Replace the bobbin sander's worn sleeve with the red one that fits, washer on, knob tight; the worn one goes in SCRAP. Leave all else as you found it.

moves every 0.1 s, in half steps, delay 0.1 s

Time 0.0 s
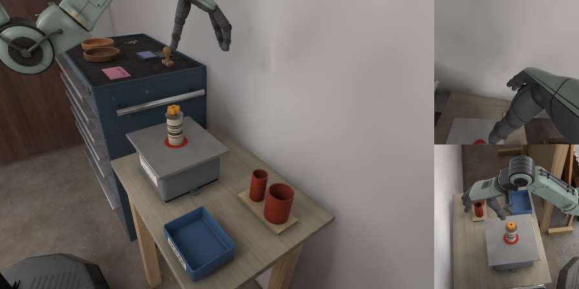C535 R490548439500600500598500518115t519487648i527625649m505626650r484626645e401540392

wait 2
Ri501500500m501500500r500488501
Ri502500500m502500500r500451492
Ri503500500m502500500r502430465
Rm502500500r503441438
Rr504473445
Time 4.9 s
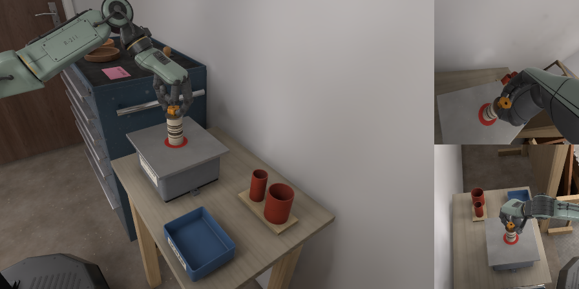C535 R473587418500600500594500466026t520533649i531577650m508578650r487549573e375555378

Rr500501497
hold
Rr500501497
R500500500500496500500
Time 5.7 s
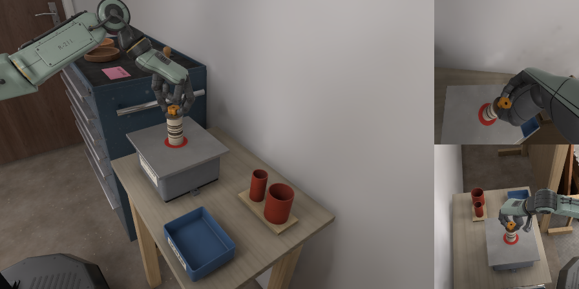C535 R473587418500600500600500494026t520532649i531577650m508577650r487551568e373556375

R500500500501434498500
R500500500501434498500
R500500500502436501500
R500500500502436501500
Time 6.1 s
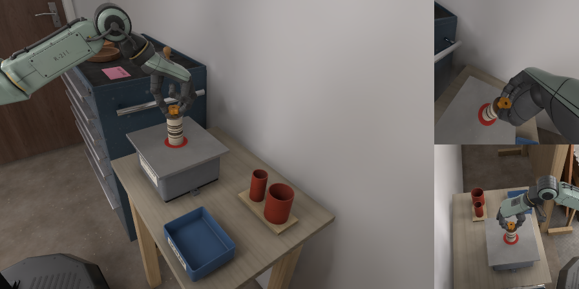C535 R473587418500600500590500544026t520532649i531577650m508577650r487551568e372557370

R500500500500434500500
R500500500500432500500
R500498500500440500500
R500498500502466501500
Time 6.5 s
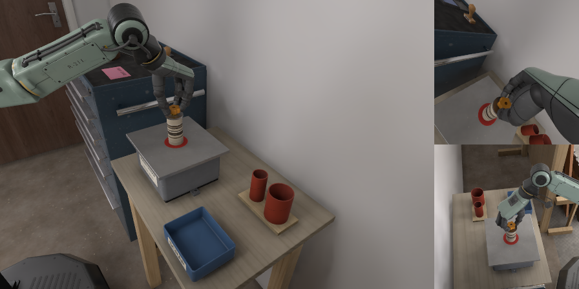C535 R473587418500600500558500582026t520532649i531577650m508577650r487551568e379555369

hold
hold
R501500503t501530490i497485495m500485494r500501500
R503500504t500514497i499493499m500493498
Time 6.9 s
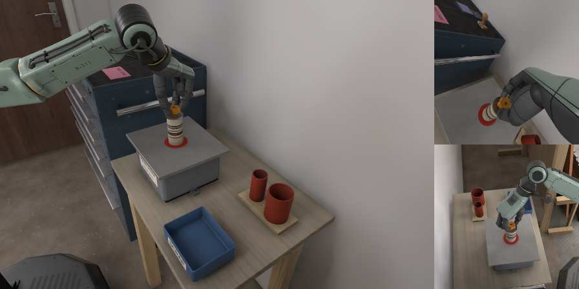C535 R473587418500600500550500587026t521532649i531577650m508577650r487551568e382554369

R504500502500502500500t501500500i500501500m499500500r500499500
R506500501500506500500t501500500m499501500r500499500
R515500501498508499500t500500499i500501500m500501500
R522500505500508500500i500501500m500502500
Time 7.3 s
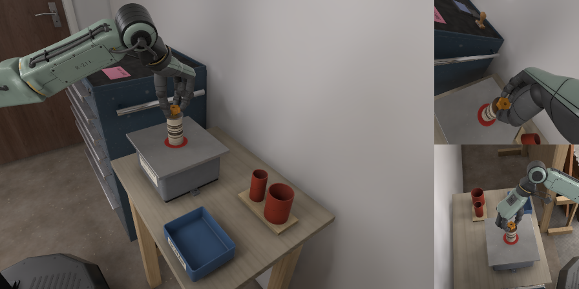C535 R474586418500600500552500585030t522528649i531578650m507578650r487550568e383554369

R531500514500508500500t498501499i500502500m500503500
R537500524500506500500t498501499i500506500m500506500r500500502
R535500541501506498500t499502499i500509500m500509500r500499506
R529500553501508498500t501502499i500511500m501510500r500499506
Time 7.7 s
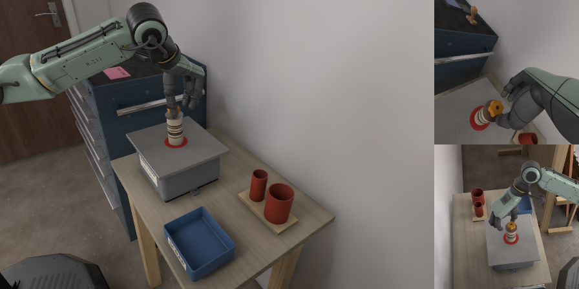C535 R480586421499600500556500583045t517518649i531582650m507583650r487550569e387552371

R515500555500508500500t505500500i500511500m501511500r500499507
R500500545500508500500t507494500i499511500m500511500r500499506
R483500525501508498500t507492500m500508500r500499505
R471500503501510498500t506492500
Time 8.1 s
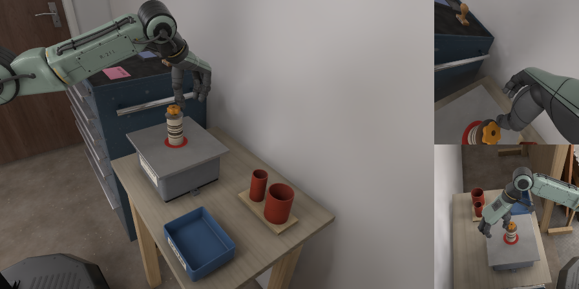C535 R483586431499600500560500580059t518518648i531596650m508597650r487549578e391550375

R465502485500510500500t504491501
R466504469500508500500t503488501
R475504460500506500500t499484501
R487504455500508500500t493484500
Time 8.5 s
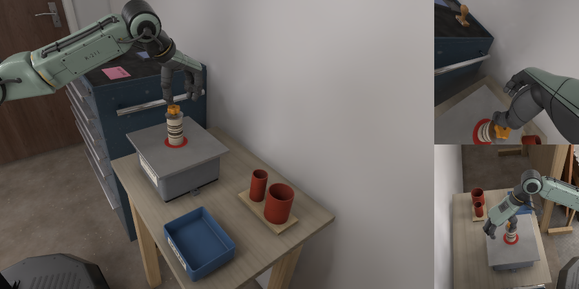C535 R477586429500600500565500576061t528519649i530598650m508599650r487548579e385553374

R503504459500508500500t491489499
R517502471499506502500t491495499
R525502490499506502500t497505500
R530500506498506499500t499508501
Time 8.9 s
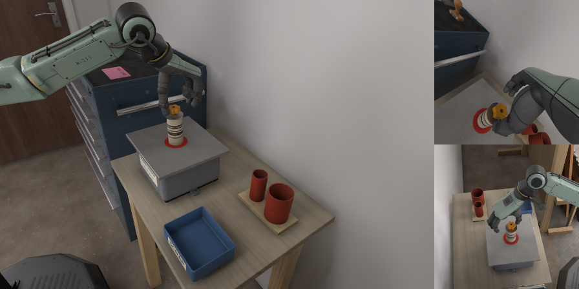C535 R478586421500600501569500572074t519505648i530598650m508599650r487548579e382554371

R529498517498506499500t501508501
R529498526500508500500t502512501
R523498534501508498500t505515501
R510498539501508498500t509517501
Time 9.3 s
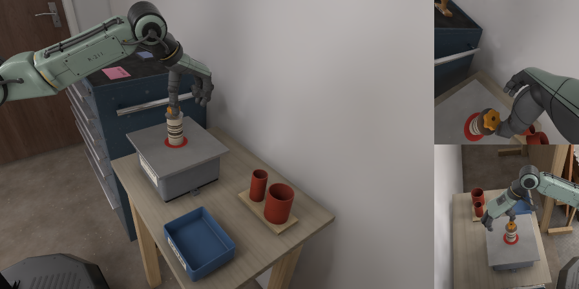C535 R485586424500600500573501569075t511504648i530598650m508599650r487548579e387552373

R491500536500508500500t513515501
R475500523500508500500t514510500
R465500502500510500500t511502500
R466500483501510498500t506497500
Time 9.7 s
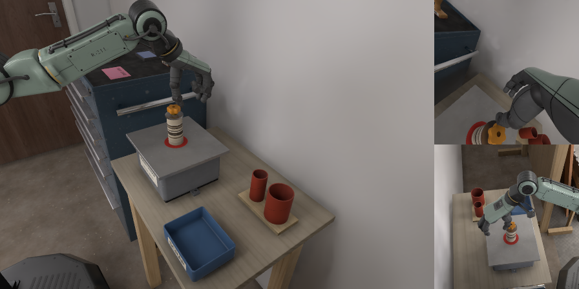C535 R483586430500600499576501565056t522523648i530598650m508599650r487548579e387551375

R472500472501508498500t502494500
R477502466500506500500t497490501
R490504461499508502500t493487501
R505502464499508502500t491487501
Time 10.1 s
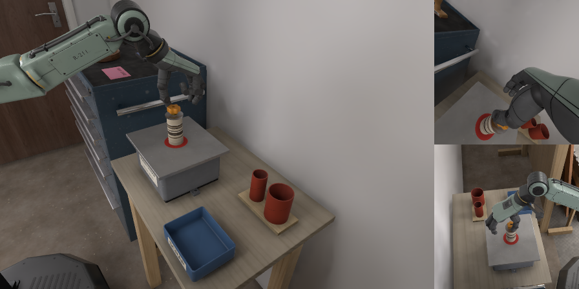C535 R477586425500600500580500560058t531521648i530598650m508599650r487548579e380554373

R523500473500506500500t489491500
R533500488500506500500t489497499
R538500504500506500500t490501499
R540498518500506500500t492506500
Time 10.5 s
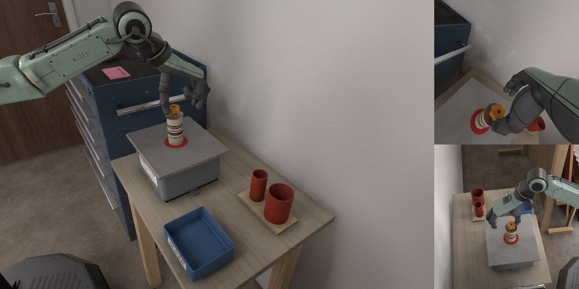C535 R481586420499600500583501555075t520504648i530598650m508599650r487548579e381554372

R533496528501506498500t497510500
R523498534501506498500t504512501
R506498532501508498500t510513501
R488500528500508500500t513510501
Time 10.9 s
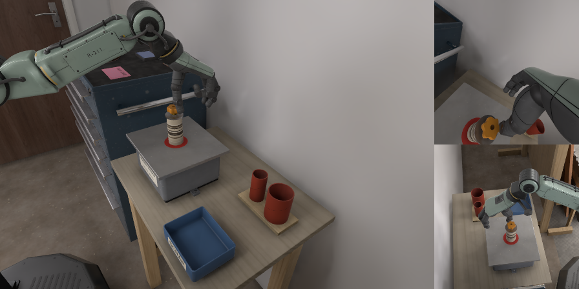C535 R487586424500600500585500552068t507512647i530598650m508599650r487548579e386552374

R472502515500508500500t514504501
R462502501500508500500t512497502
R459504484500508500500t509492502
R464504473500508500500t504486502
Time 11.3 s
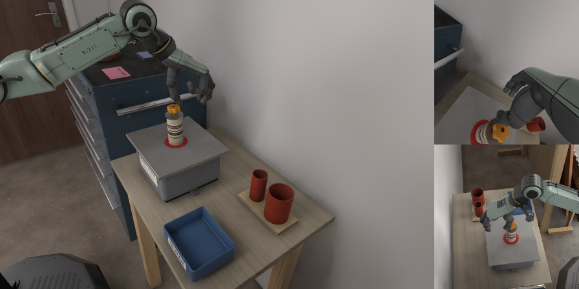C535 R482585427500600500588500548051t524528648i530598650m508599650r487548579e383553375

R475506465500508500500t498482501
R490504463500506500500t493483500
R499500475500504500500t492488500
Rt491495500
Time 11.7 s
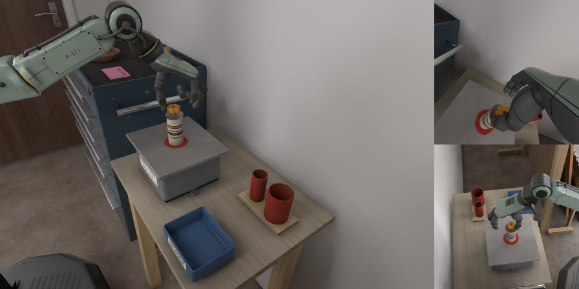C535 R477586420500600500591500542069t525510649i530598650m508599650r487548579e377555372

Rt495503500
Rt498506500
R499500502t500506500
hold
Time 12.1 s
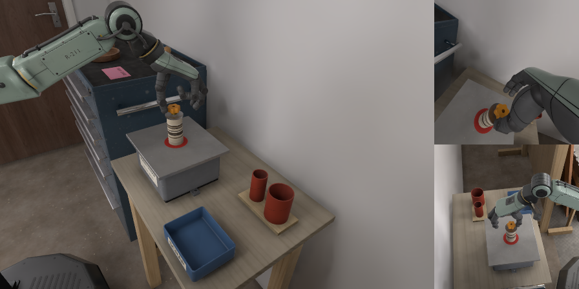C535 R478586420500600500591500542070t519510649i530598650m508599650r487548579e377555372

R508500497t501505500
R520500492
R530500493t500506500
R539500502t498509500
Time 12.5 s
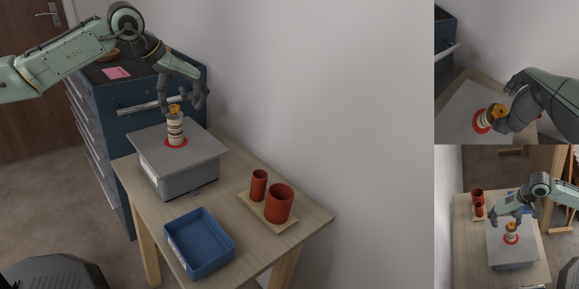C535 R479586419500600500591500542073t521507649i530598650m508599650r487548579e378555372

R544498516t499513500
R537498528t503517500
R522498536t509518500
R502500537t510511500
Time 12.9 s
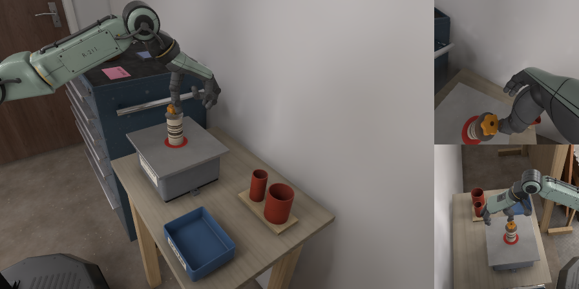C535 R487586421500600500590500543065t512515648i530598650m508599650r487548579e385553374

R482500527t510504500
R466500510t506499501
R462500494t503496501
R463502481t501490501
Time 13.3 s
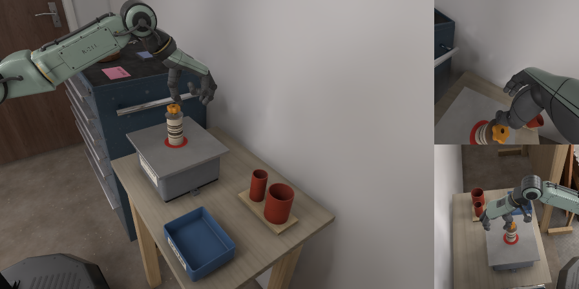C535 R483585427500600500591500543052t524527648i530598650m508599650r487548579e383553376

R469502473t497486501
R480502465t492483501
R498502465t489485501
R518502469t488490500
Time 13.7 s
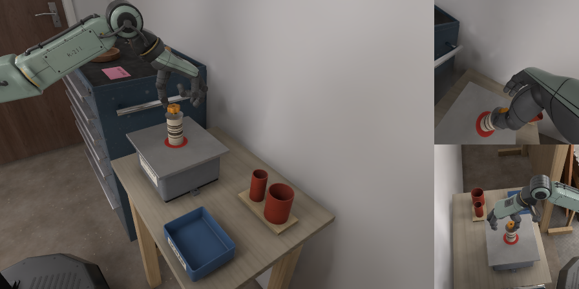C535 R477585422500600500591500542066t528514649i530598650m508599650r487548579e377555373

R532500485t489496499
R541500503t493501499
R539498515t496505500
R532498525t500510500
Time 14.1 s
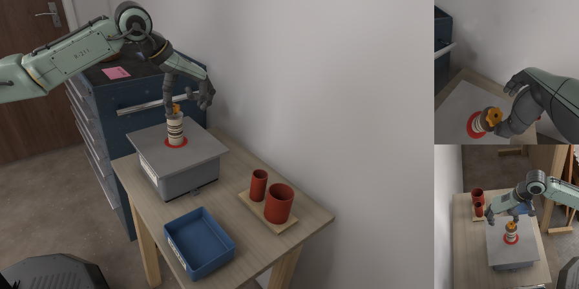C535 R484586419499600500591500542077t512502648i530598650m508599650r487548579e381554373

R519498532t506512501
R502498535t512513502
R483500529t515510502
R464502518t516504501
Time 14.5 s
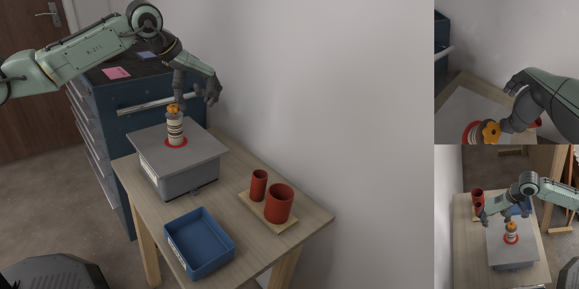C535 R488585425500600500590500543061t509518648i530598650m508599650r487548579e386552375

R454504501t514496501
R455504482t509489501
R465504471t503486501
R481502466t497487501
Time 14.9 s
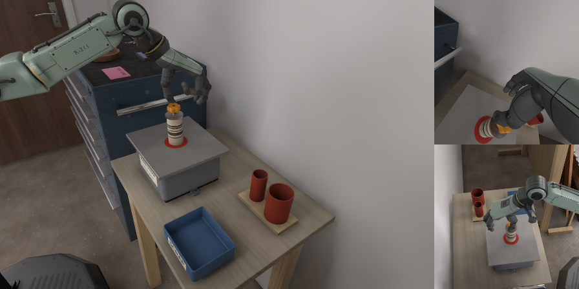C535 R479585425500600500591500543059t529520648i530598650m508599650r487548579e380554374

R500502469t494492500
R518502478t493496500
R529502492t494500500
R537500503t495503500
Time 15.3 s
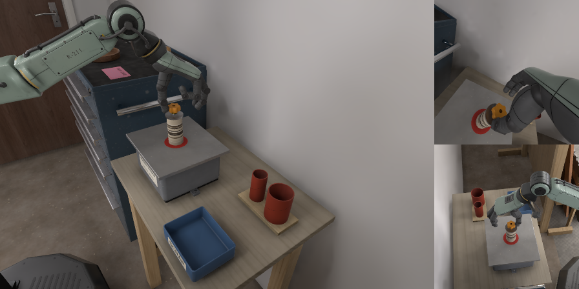C535 R480585419500600500591500542073t522506649i530598650m508599650r487548579e378555372

R539500515t498508500
R533500528t502512501
R519502537t507514501
R500504536t510510501
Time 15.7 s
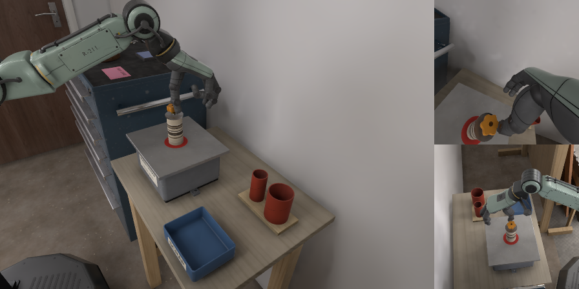C535 R488585421500600500590500543069t511511648i530598650m508599650r487548579e385552374

R477502527t511504501
R465500511t507499500
R460502495t504496500
R460504482t500492500
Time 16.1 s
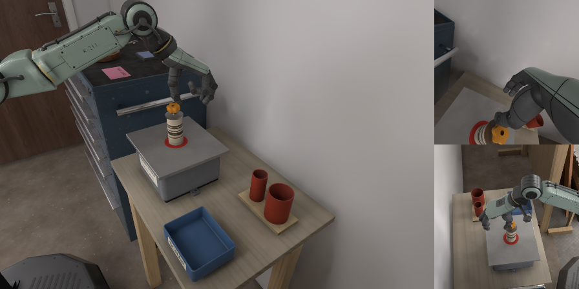C535 R483585427500600500591500543056t525523648i530598650m508599650r487548579e384553376

R467504472t495490501
R483502467t492491500
R485502468t491495500
R471502474t492499500
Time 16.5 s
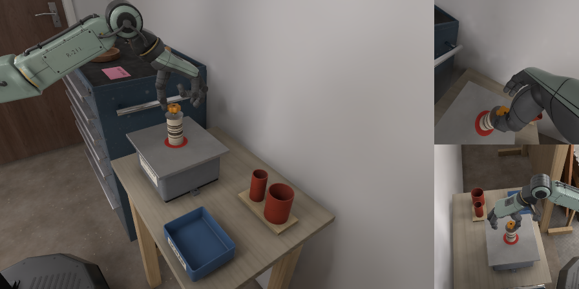C535 R477585421500600500591500542069t523511649i530598650m508599650r487548579e377555372

R468500484t496501500
Rt500503500
hold
hold
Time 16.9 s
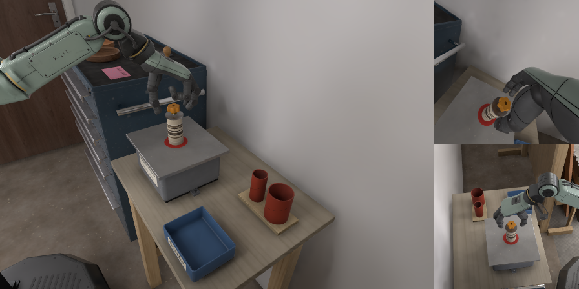C535 R473585418500600500591500542067t518512649i530598650m508599650r487548579e372557370

hold
hold
R498500499
hold
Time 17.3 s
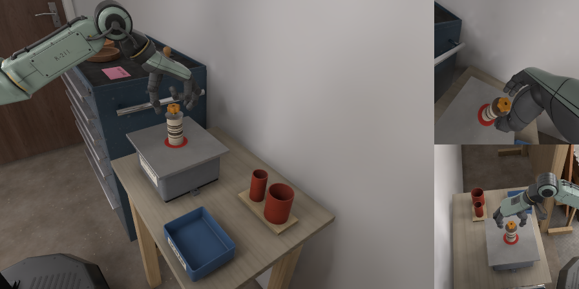C535 R473585418500600500591500542066t519513649i530598650m508599650r487548579e372556370

hold
hold
R500502500t500503500i500497500m500496500
R498504499t500507500i500493500m500493500
Rt500510500i500490500m500490500
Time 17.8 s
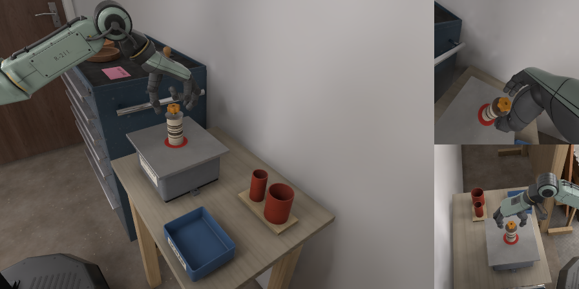C535 R473585418500600500591500542065t519514649i530598650m508598650r487548579e372557370

Rt500511500i500489500m500489500
Rt500510500i500489500m500489500
Rt500510500i500489500m500489500
Rt500510500i500489500m500489500
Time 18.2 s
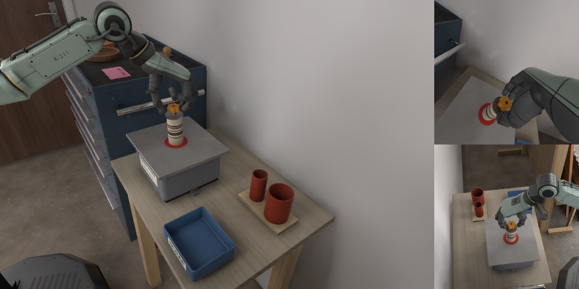C535 R473586418500600500591500542040t519526649i530585650m508585650r487548579e372557370

Rt500510500i500497500m500494500
Rt501502499i500497499m500498499
Rt501510497i499494498m500495497r500501498
Rt502516494i499489496m500491495r500500496
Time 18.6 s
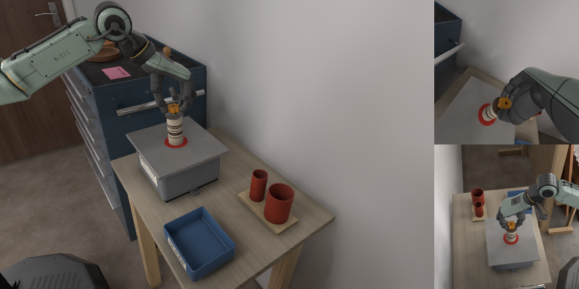C535 R473586418500600500591500542028t519532649i531580651m508579651r487548579e372557370

Rt501514496i499491497m500492496
Rr500500497
Rt501514496r500500497
Rr500500497
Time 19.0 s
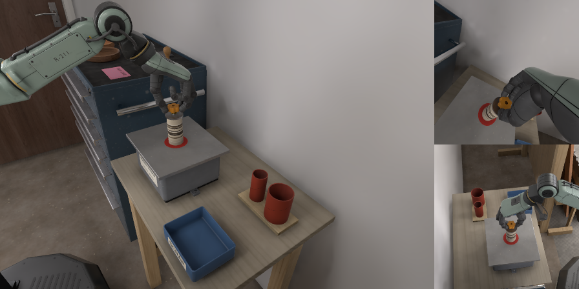C535 R473586418500600500591500542026t520533648i531578650m508578649r487548575e372557370

Rt501516496i498490498m499492497r500500497
Rt502517495m499491497r500501497
Ri498490497r500501497
R498498499r500501497
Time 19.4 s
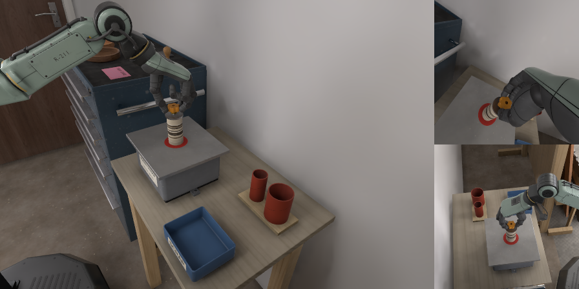C535 R473586418500600500591500542026t520533648i531578650m508578649r487549571e372557370

R498494499t501518496i499489497r500501498
R498490499
R500488500t501518495r499502499
R499488502
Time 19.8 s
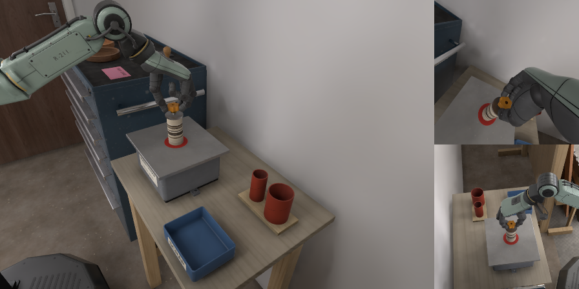C535 R473585418500600500591500542026t520533648i531579650m508578650r487550568e372557370

R500486500
R499484497
R499478493
R498474481
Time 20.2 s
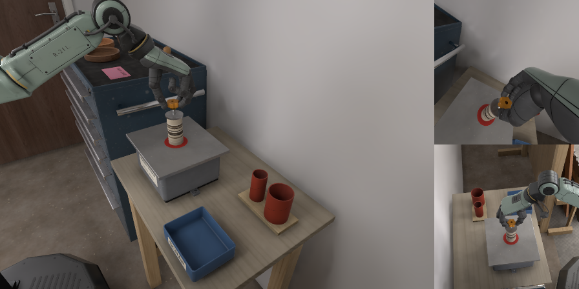C535 R472582418500600500591500542026t520533648i531578650m508578650r486552568e373556370

R493482461
R489494443
R489500438
R490506441
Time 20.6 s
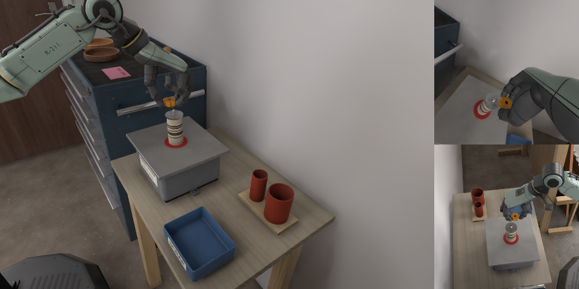C535 R471578410500600500591500542026t520533648i531578650m508578650r486552568e371557368

R492520453
R493542465
R497566476
R498584481
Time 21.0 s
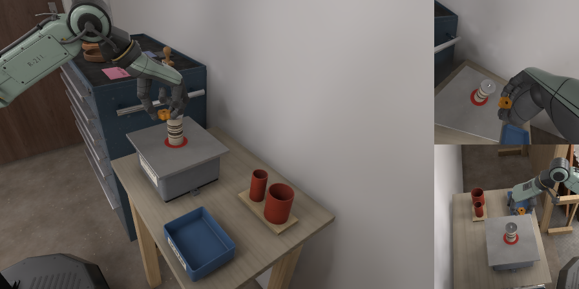C535 R469583399500600501591500542026t520533648i531578650m508578650r486552568e366558364

R496586489
R498578495
R501560498
R500542500
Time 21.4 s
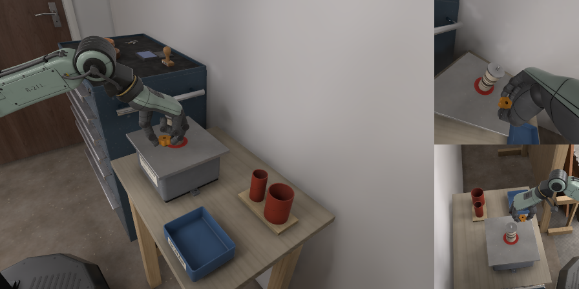C535 R469601396500600500591500542026t520533648i531578650m508578650r486552568e361559363

R497522501
hold
hold
hold
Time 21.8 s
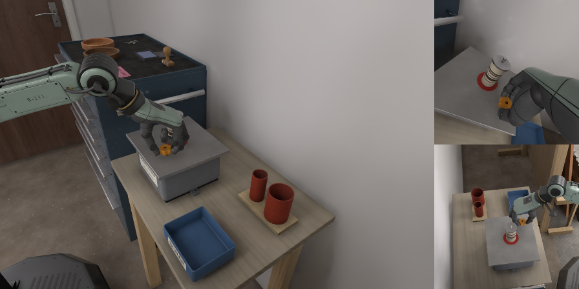C535 R469607396500600500591500542026t520533648i531578650m508578650r486552568e359559363

hold
hold
hold
R503510499
R503518499
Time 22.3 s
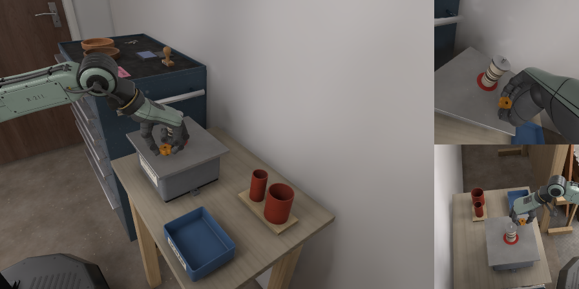C535 R469607396500600500591500542026t520533648i531578650m508578650r486552568e359559363

R503518499
R501516498t501518495i498489497m500491497
hold
hold
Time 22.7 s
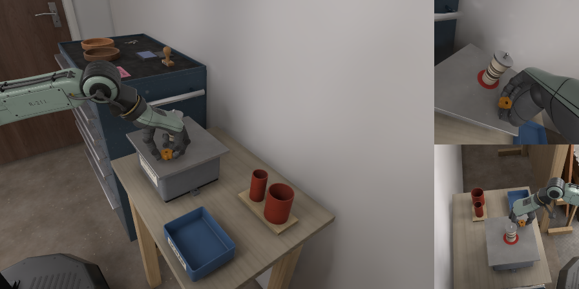C535 R469611396500600500591500542026t519533648i531578650m508578650r486552568e360559363

hold
hold
R500502500t501514497i498491498m500493498
R500504500t500505499i499497499m500498499
Rt500499500i500501500m500501500
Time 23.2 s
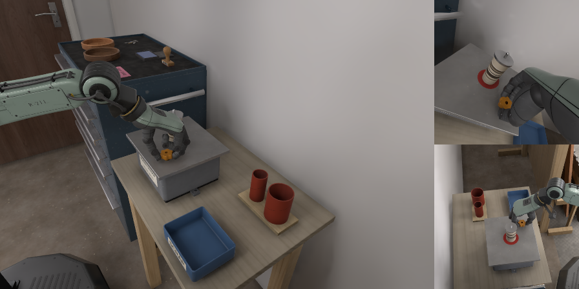C535 R469611396500600500591500542026t519533648i531578650m508578650r486552568e359559363

hold
Ri500501500m500501500
R500500500t500499500i500501500m500501500
R500482500t500497500i500503500m500503500
R500460500t500493500i500508500m500508500r500499503
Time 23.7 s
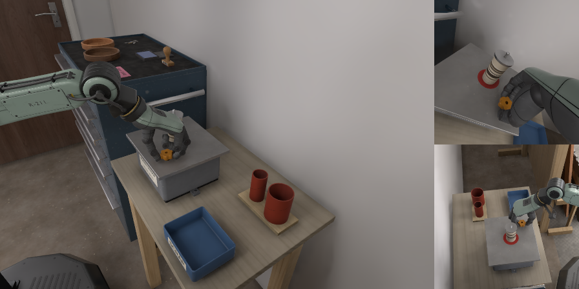C535 R469611396500600500591500542031t519531648i531581650m508580650r486552568e359559363

R502436501t500490500i500510500m500511500r500499506
R501420503t500489500i500511500m500511500r500499506
R501410507t500489500i500510500m500510500r500499506
R502410514t500490500i500510500m500510500r501499505
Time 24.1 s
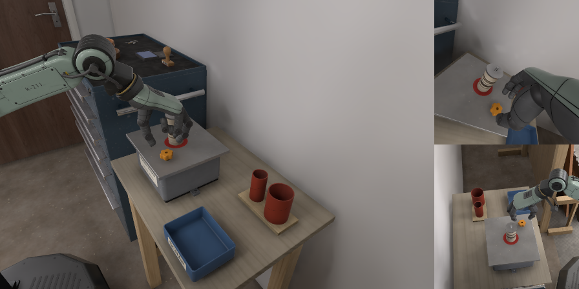C535 R469596396500600500591499542054t519519648i531592650m508592650r486551574e361559363

R505426525r501498505
R505448534
R508472547
R510490559
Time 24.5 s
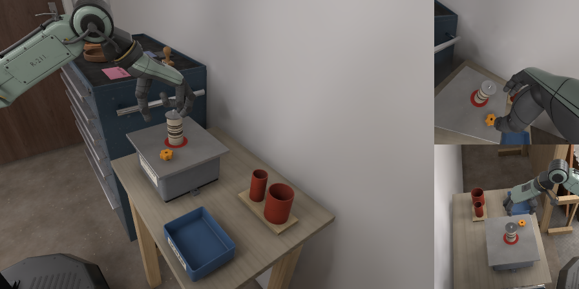C535 R470581402500600500591500542070t519512648i531600650m508601650r487548579e367558365

R510500564
R509508558
R507524544
R502540526
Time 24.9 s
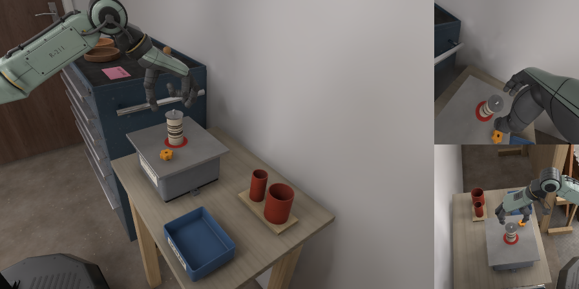C535 R472582415500600500591500542070t519511648i531600650m508601650r487548579e372557369

R501542512
R501536503
R500522500
hold
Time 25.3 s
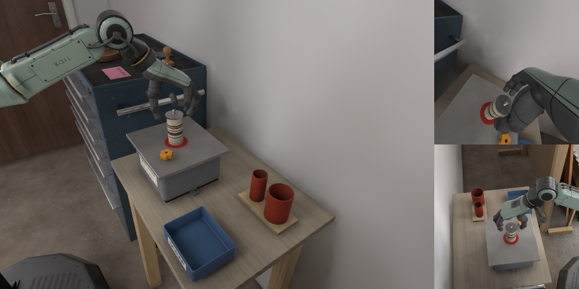C535 R472591418500600500591500542070t519511648i531600650m508601650r487548579e371557369

hold
hold
Rt500505500i499497500m500496500
Rt500509500i499493500m500493500
Rt500511500i500490500m500490500
